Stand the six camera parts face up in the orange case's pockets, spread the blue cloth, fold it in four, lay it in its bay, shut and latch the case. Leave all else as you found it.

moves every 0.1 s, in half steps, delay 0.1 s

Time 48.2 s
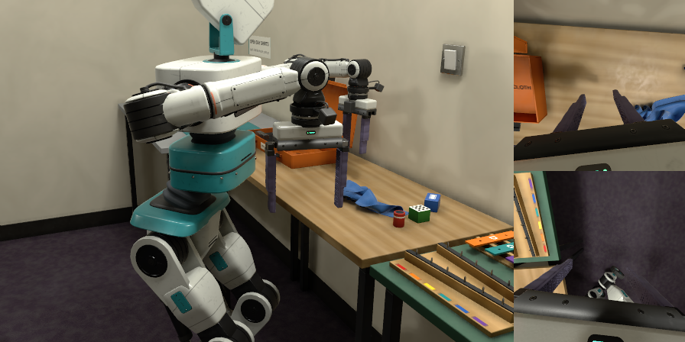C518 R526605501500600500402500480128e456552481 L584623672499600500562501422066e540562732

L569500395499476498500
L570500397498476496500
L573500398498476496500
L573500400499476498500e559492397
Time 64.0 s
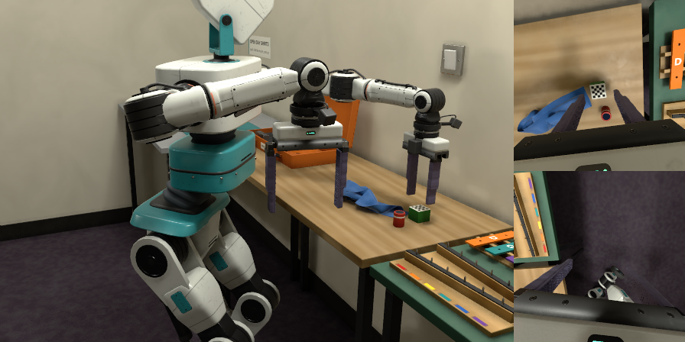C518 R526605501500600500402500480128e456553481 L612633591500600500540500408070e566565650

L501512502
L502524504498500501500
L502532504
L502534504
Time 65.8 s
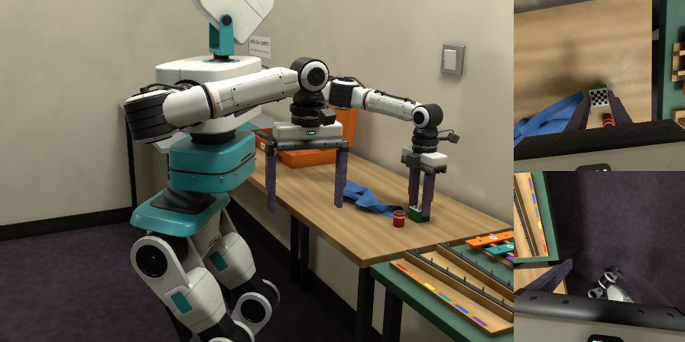C518 R526605501500600500402500480128e456553481 L612643592500600499540499408041e566571651

L501464502501500502500
L501448502
L500440500
Re500500500 L498436501e501462502
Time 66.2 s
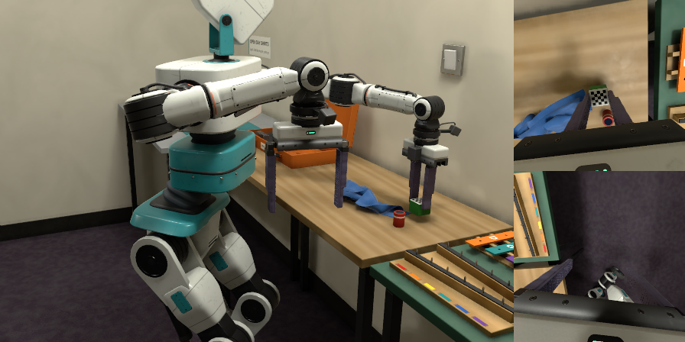C518 R526605501500600500402500480128e456553481 L612635592500600500540500408041e566566651

L496438506502500499500
L491444519
L482454536
L469470565
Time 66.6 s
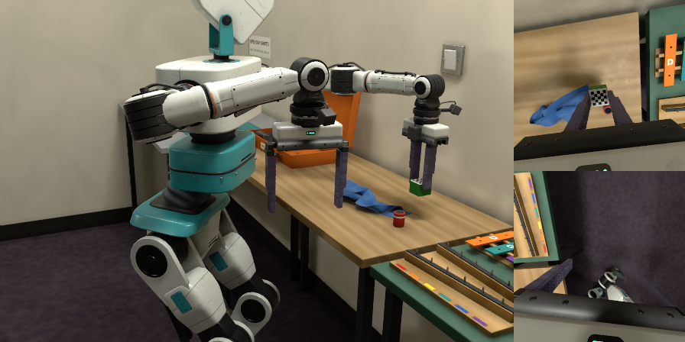C518 R526605501500600500402500480128e456553481 L610622595500600500540500408041e567559658

L453486591
L444494605e498500635
L439498610e486502629
L439500610e475506623
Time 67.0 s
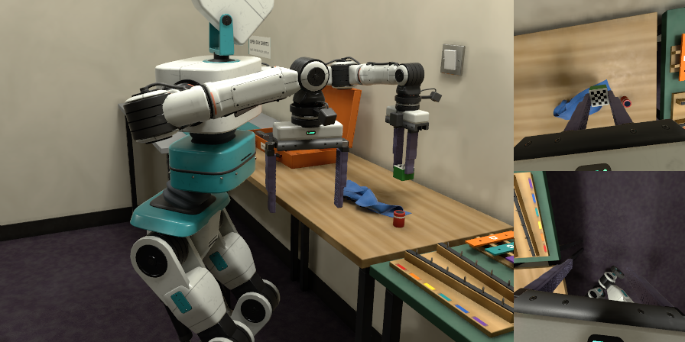C518 R526605501500600500402500480128e456552481 L600618615501600500540499408041e567559686

L440502611e466506616
L440502611e455502612
L440502611
L440500611
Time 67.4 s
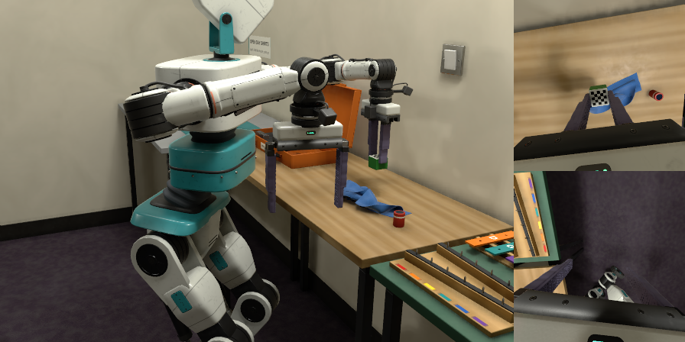C518 R526605501500600500402500480128e456553481 L587619639501600500540499408041e558561712

L440498611
L440500611
L440502611
L440502611
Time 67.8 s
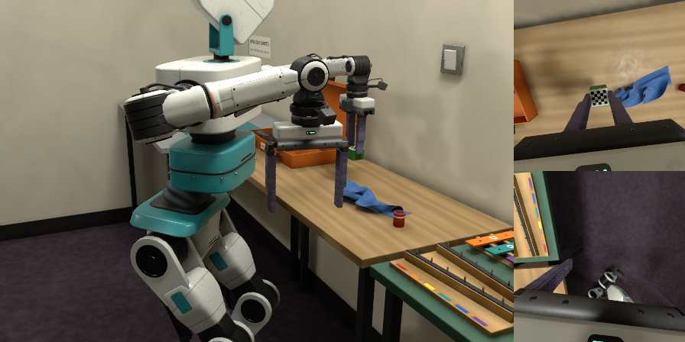C518 R526605501500600500402500480128e456553481 L574618664501600500540499408041e538562734

L440500611
L440500611
L441500613
L443500613e364508533
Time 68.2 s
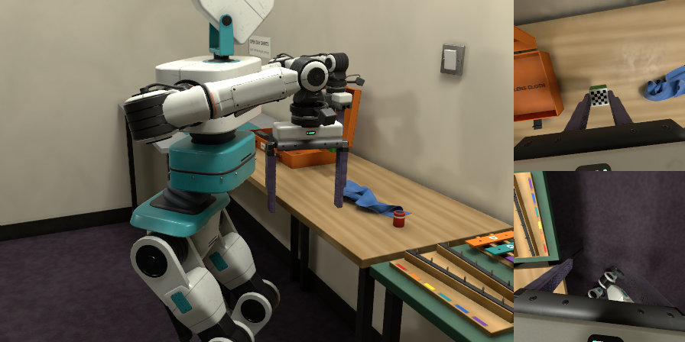C518 R526605501500600500402500480128e456553481 L561619689500600500540500408041e509563747

Re500500500 L442500611e366514517
L440500611e369514502
L440500611e373494492
L440500611e379478479
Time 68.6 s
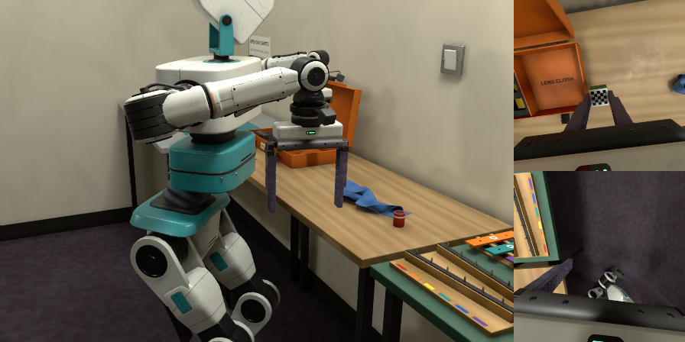C518 R526605501500600500402500480128e456552481 L548619713500600499540499408041e479565749

L443498613e398470473
L443498613e414484471
L442498611
L442500611
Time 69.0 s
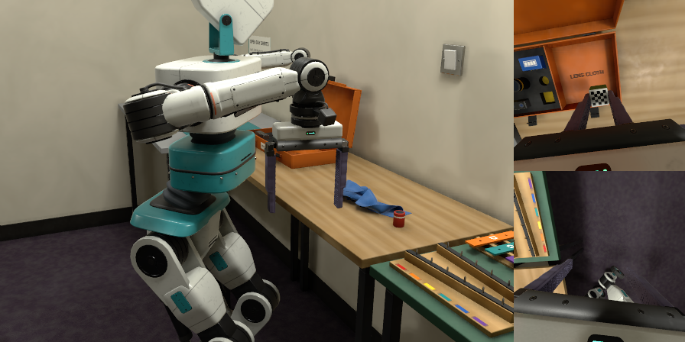C518 R526605501500600500402500480128e456552481 L535618738500600499540499408041e459561742

L440500611
L443500608e472502484
L447502602e483504490
L457512583e491504495
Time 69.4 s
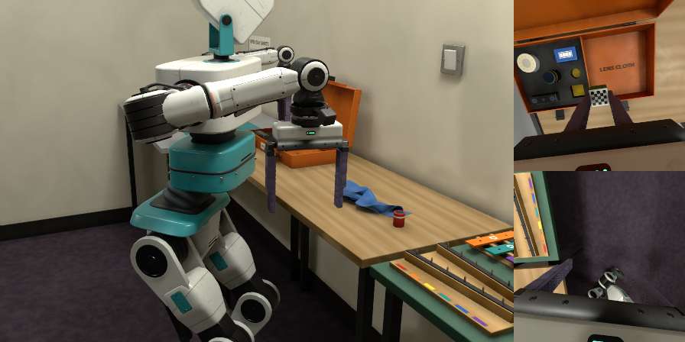C518 R526605501500600500402500480128e456553481 L522618762500600499540499408041e451562738

L469526561e497508499
L484542535
L495548515
L500544504
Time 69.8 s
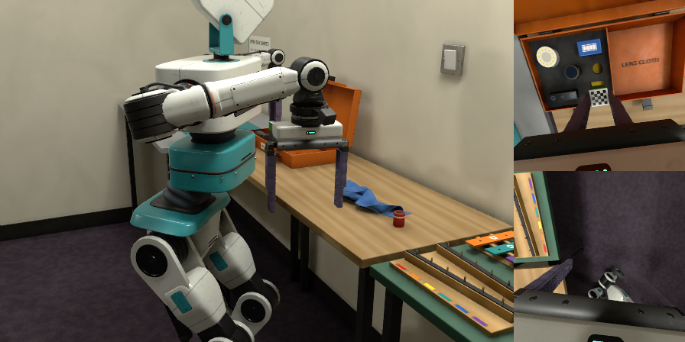C518 R526605501500600500402500480128e456552481 L516625774500600500540500408041e450564738

L500536500
L502522499
L502506499
hold
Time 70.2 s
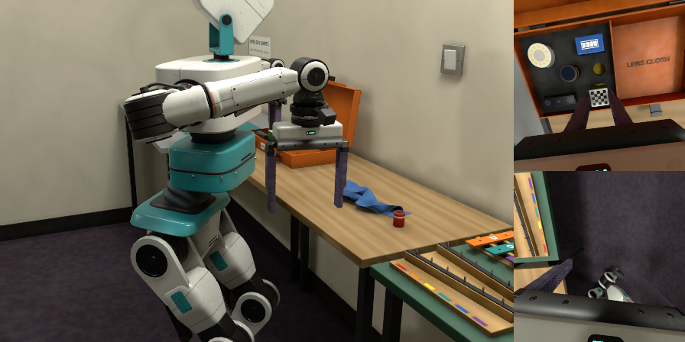C518 R526605501500600500402500480128e456552481 L516632774500600500540500408041e450566738

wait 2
L500502500
L499506498
L498510496
L498510496
